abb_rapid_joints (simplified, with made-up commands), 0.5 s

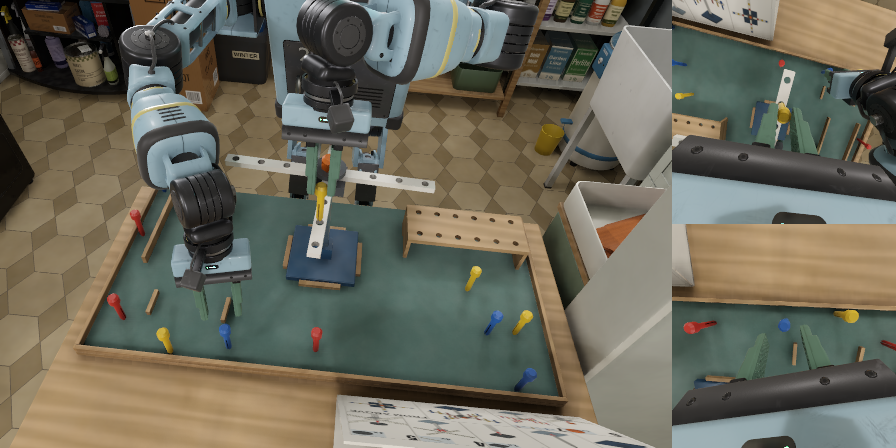R joints 108 15 -99 51 -90 68 22, 686 -145 969, 25 7 -97, 26 -97 0, 42. L joints 125 4 -88 61 -89 93 -123, 591 1 1177, 25 0 -97, 0 -100 0, 17. Torso joints 471. Base. Camera 1061 30 1630, -66 -1 -75, -8 99 7
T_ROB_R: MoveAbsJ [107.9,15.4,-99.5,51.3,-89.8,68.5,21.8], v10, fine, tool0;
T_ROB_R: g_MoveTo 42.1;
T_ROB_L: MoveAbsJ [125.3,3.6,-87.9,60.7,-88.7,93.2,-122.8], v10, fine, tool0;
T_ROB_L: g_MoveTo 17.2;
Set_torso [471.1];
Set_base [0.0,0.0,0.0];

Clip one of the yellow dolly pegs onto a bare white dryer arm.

T_ROB_R: MoveAbsJ [107.7,15.2,-99.4,50.8,-89.7,68.4,21.5], v10, fine, tool0;
T_ROB_L: MoveAbsJ [121.4,4.8,-89.9,64.4,-90.9,89.8,-120.5], v100, fine, tool0;
T_ROB_L: g_MoveTo 9.7;
Set_base [0.0,-0.1,0.0];
